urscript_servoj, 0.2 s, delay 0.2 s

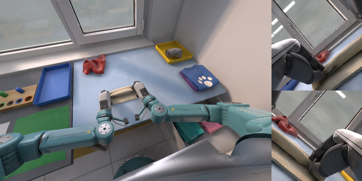R joints 37 43 -69 122 -46 -64 90, 531 -135 740, 69 10 -72, 72 4 69, 0, tips 15 34 124, 22 49 125, 5 50 125. L joints 68 21 -105 111 -34 -91 103, 531 18 740, 69 -9 -72, -72 4 -70, 0, tips 15 -35 125, 21 -50 125, 4 -50 126. Torso joints 163. Base. Head -20 54. Camera 202 -25 1204, 55 -20 -81, -34 -94 0
servoj([0.6442, 0.7521, -1.2022, 2.1239, -0.8080, -1.1197, 1.5770]) # right
rq_move(254) # right
set_thumb([0.015, 0.034, 0.124]) # right
set_index([0.022, 0.049, 0.125]) # right
set_middle([0.005, 0.050, 0.125]) # right
servoj([1.1915, 0.3730, -1.8266, 1.9391, -0.5953, -1.5945, 1.8022]) # left
rq_move(255) # left
set_thumb([0.015, -0.035, 0.125]) # left
set_index([0.021, -0.050, 0.125]) # left
set_middle([0.004, -0.050, 0.126]) # left
set_torso([0.163])
set_base([0.000, 0.000, 0.0000])
set_head([-0.3507, 0.9508])

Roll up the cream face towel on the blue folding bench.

servoj([0.6315, 0.7511, -1.2071, 2.1154, -0.8361, -1.1177, 1.5912]) # right
rq_move(255) # right
set_thumb([0.016, 0.047, 0.120]) # right
set_index([0.020, 0.040, 0.121]) # right
set_middle([0.004, 0.046, 0.123]) # right
servoj([1.1838, 0.3712, -1.8305, 1.9340, -0.6009, -1.5965, 1.8040]) # left
set_thumb([0.016, -0.052, 0.120]) # left
set_index([0.020, -0.040, 0.122]) # left
set_middle([0.005, -0.044, 0.123]) # left
